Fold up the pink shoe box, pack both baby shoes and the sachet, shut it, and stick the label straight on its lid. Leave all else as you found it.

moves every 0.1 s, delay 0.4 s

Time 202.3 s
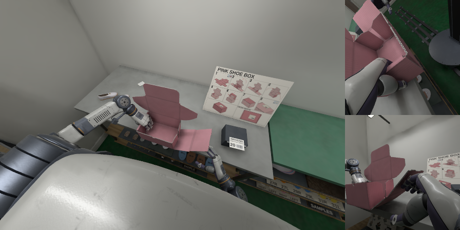C555 R535655295426542553512431571070t515504625i521589625m504590625r487591622l472592608e567626179 L454666340492600505407491536005t516450624i520430625m505431624r488431621l473410609e389606287 E521556

R492487516507486487500
R490487517507486487500
R488487517507485487500i500502501
R487488518507485488500
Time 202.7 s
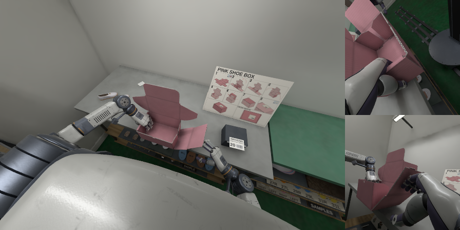C555 R533649299426551544485424563071t515504625i521589625m504590625r487591622l472592608e578627188 L454666340492600505407491536005t516450624i520430625m505431624r488431621l473410609e389606287 E521556

R486488519506485487500
R483488521505486487500
R480488522505486486500
R476489523503487485500
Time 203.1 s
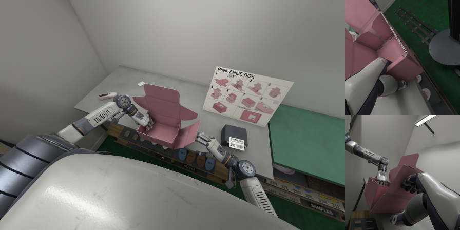C555 R529645304427558536464423552071t515504625i522590625m504590625r487591622l472592608e586628197 L454666340492600505407491536005t516450624i520430625m505431624r488431621l473410609e389606287 E521556

R473491523501489484500i499500499
R470495521498493484500
R468500518496497483500
R469506515494499482500
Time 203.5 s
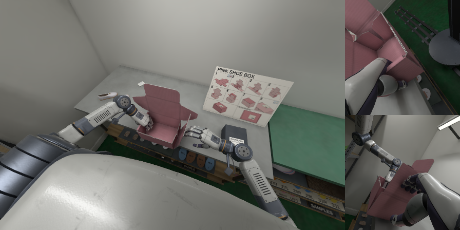C555 R523640310432568527441428536071t515504625i522590626m504590625r487591622l472592608e593628214 L454666340492600505407491536005t516450624i520430625m505431624r488431621l473410609e389606287 E521556

R472511512493500482500
R477515511492500482500
R481519509492500481500m500503500
R487522508493500481500
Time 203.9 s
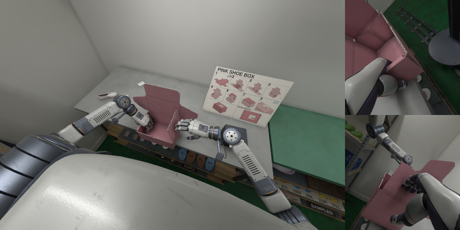C555 R511638318449584518422446530070t515504625i521589625m504589625r487591622l472592608e594626237 L454666340492600505407490536005t516450624i520430625m505431624r488431621l473410609e389606287 E521556

R492525506493500481500m500503501
R497526506493500481500
R501527505492500481500e492491526
R504525504492500481500i500499501m500499500e494489525
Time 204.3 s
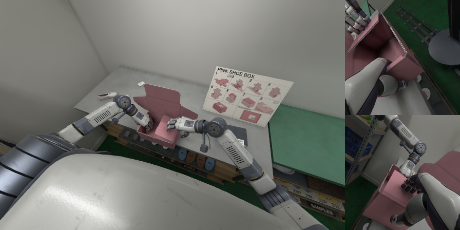C555 R504643320468594510412466534070t515504625i521590625m504588625r487591622l472592608e589625247 L454666340492599506407490536005t516450624i520430625m505431624r488431621l473410609e389606287 E521556

R507524502492500480500
R510520499493500482500
R513517497494499484500i501498500m500498500
R514511496496499489500
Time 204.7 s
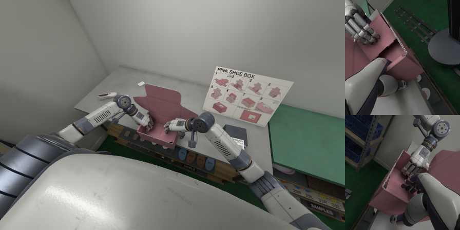C555 R504654322495600500407496536072t515504625i521591625m504592626r487591622l472592608e584622260 L454666340491599506407489536005t516450624i520430625m505431624r488431621l473410609e389606287 E521556

R514505497
R516502496m500497500r500499500
R517502496m500494500 L498513500
R518502496i500491501m500491500r500495500
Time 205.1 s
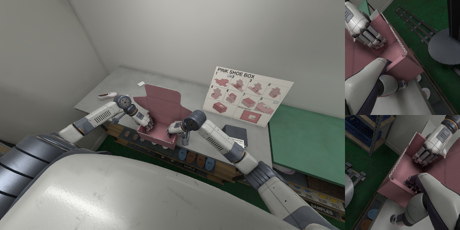C555 R508661320518598492408520534072t515504625i521591626m504591626r487591622l472592608e583619265 L455666340491599506407490536005t516450624i520430625m505431624r488431621l473410609e389606287 E521556

R517502496498501498500i500490501m500489500r500493500
R514502497i500488501m500488500
Ri500487501m500487499r501492500
Ri500487501m500487499r501492500
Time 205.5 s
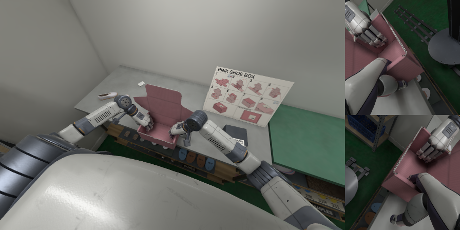C555 R513660318520598492408522534077t515504625i521596625m504597625r487595621l472592608e587619263 L455666340491599506407489536005t516450624i520429625m505431624r488431621l473410609e390606287 E521556

Ri500486501m500486499r501491501l501498501
Ri500486501m500486499
R509504500i500486500r500492500
Rm500488499l500498501
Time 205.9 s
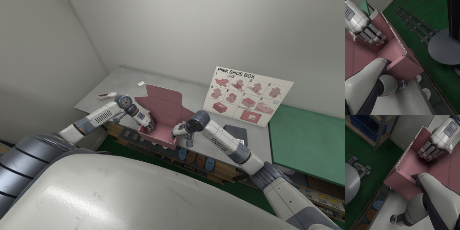C555 R515660317522597491409524533075t515504625i521595625m504595625r487593621l472593608e587618263 L456666340491599506408489537005t516449623i520429625m505430625r488430622l473410609e390606287 E521556

R509504500i499488500
R509505500
R509507500r500496500
R508510500r501497500
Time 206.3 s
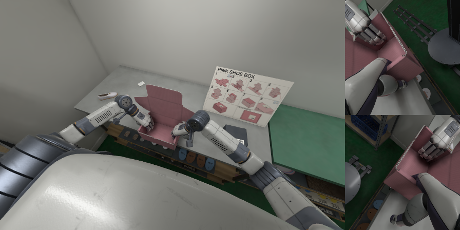C555 R515660317522597491409524533071t515504625i521590625m504590625r488589622l473592608e587618263 L456666340490599506408489537005t516449623i520429625m505429625r488430622l473410609e390606287 E521556

R507512500 L494513501
R504513501500502503500l500501500
R501514502501502505500i500490500r500498500 Lr500503499
R497513503501502507500
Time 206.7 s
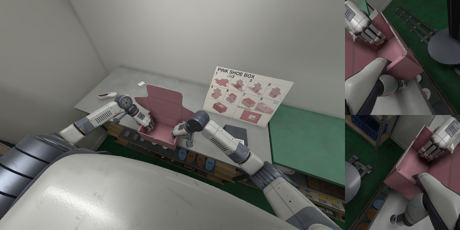C555 R515661317522597491409524533070t515504625i521589625m504589625r487588622l472591609e587618263 L456666340490599506408489537005t516449623i520429625m505430625r488430622l473410609e390606287 E521556

R494513504502501507500i500494501m500495500r500502500
R491514505502501508500i500498501m500498500r500504500
R489514505502501508500i500503500m500504500
R488513505501501508500i500508500m500508501
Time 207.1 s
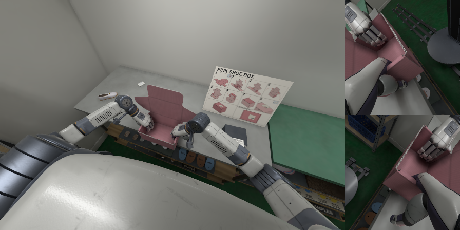C555 R513663318516599493408517534064t515504625i521583625m504583624r488586621l472592608e586620261 L455666340489599507408487537005t516449624i520429625m505430625r488430621l472410609e389606288 E521556

R489513504501500508500i500508500m500508501
R493513503500500506500i500506500
R496515501
R497517501i500501499
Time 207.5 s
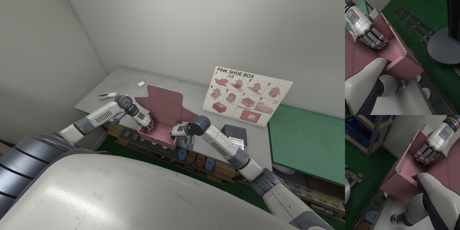C555 R508666320506600498407506536065t515504625i521584626m504585625r488590621l472592608e585622258 L455666340489599507408488537005t516449624i520429625m505430625r488430621l472410609e389606288 E521556

R498519500
hold
hold
R501512499t500504500i500494500m500495500r500495500l501494501 L495513502
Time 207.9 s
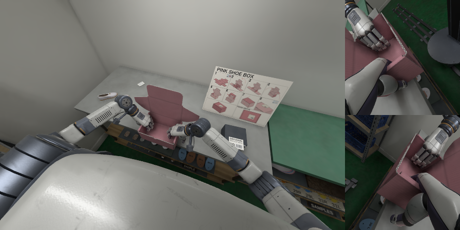C555 R506666321500600501407499536070t515504625i521590626m504589625r488590621l472592608e585623256 L455666341489599506408488537005t516449624i520429625m505430625r488430621l472410609e388606288 E521556

R503505498 L496513501
R504500498t500504500i500494500m500495500r500495500l500494500 L497513501
R505496499t500504500i500494500m500495500r500495500l500496500 L497513501
R507496499t500504500i500495500m500495500r500495500l500496500
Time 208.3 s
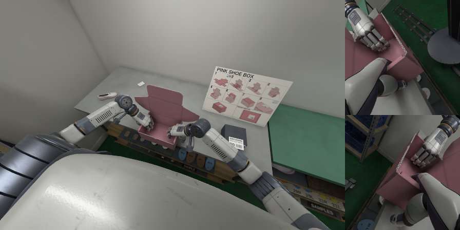C555 R506666322499600503407498536070t515504625i521590625m504589625r488590621l472591608e585624256 L455666341489599506408488537005t516449624i520429625m505430625r488430621l472410609e389606288 E521556

R508498499t500504500i500495500m500495500r500495500l500495500
R507501499t500504500i500495500m500495500r500495500
R505502500t500504500i500495500m500495500r500495500l500496500
R503503501t500504500i500495500m500494500r500495500l501495500 L497513501
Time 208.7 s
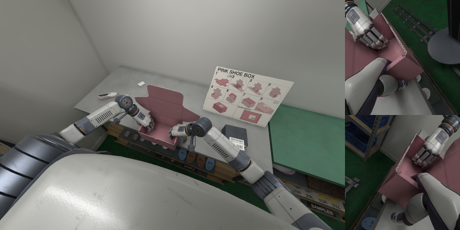C555 R509664320501600499406502535056t515510625i521580625m504582626r488582621l472582609e587622256 L456666340490599506408488537005t516449624i520429625m505430625r488430621l472410609e389606287 E521556

Rt500504500i500495500m500495500r499495500l501495500
Rt500505500i500496500m500494500r499495500l500495500
Rt500505500i500496500m500494500r500495500l500495500
Rt500505500i500496500m500494500r500495500l500495500
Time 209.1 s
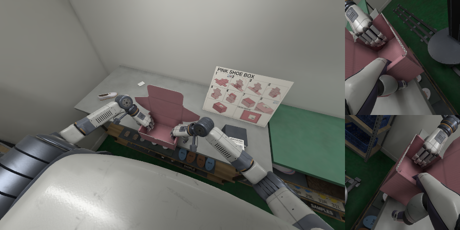C555 R510664319502600498406502535046t515514625i521575625m504576626r488577622l472578609e588622255 L456666340490599506408488537005t516450624i520429625m505430625r488431621l472410609e389606287 E521556

Rt500505500i500501500m500500499r500495500l500495500
Rt500505500i500501500r500499500l500495500
Rt499505500r500501500l501500500
Rt499506500
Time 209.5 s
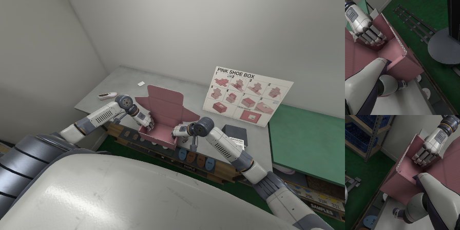C555 R510664319502600498406502535035t515520625i521570625m504570626r487570622l472570609e589622255 L456666340490599506408488537005t516450624i520429625m505430625r488431621l472410609e390606287 E521556

Rt500506500
Rt500506500
R502503501t500505500
Rt500505500
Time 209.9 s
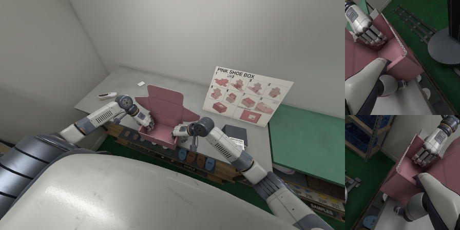C555 R510664319501600498406502535031t515525625i521571625m504571625r487571622l472569609e589622255 L456666340490599506408488537005t516450624i520429625m505430625r488431621l472410609e390606287 E521556

Rt500505500
Rt500505500
Rt500505500
Rt500505500
